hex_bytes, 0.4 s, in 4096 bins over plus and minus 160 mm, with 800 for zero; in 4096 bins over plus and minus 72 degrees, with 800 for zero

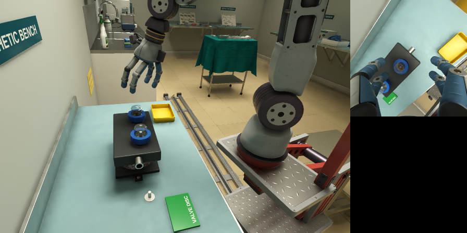R -104 249 629, -29 96 0, 52 16 84, 97, tips 18 -58 147, 18 55 147, -18 55 147, -18 -55 147. Base. Camera 490, 3 51 86, 100 -6 0

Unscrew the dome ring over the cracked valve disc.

6B66308CD7116DC8836308008848018007B67FF8007B67FF8008497FF800800800
